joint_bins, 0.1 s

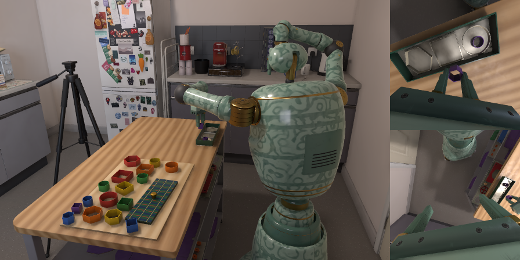R joints 150 34 -91 101 -95 135 -157, 387 -140 394, 0 0 -100, 0 100 0, 110. L joints 112 35 -106 80 128 -97 96, 599 222 82, -1 0 -100, -40 92 0, 28. Torso joints 225. Base. Camera -955 852 695, 87 -33 -36, -36 -93 -2

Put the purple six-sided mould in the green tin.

128 128 128 128 128 128 128 255 125 113 130 109 130 127 127 53 128 128 128 128
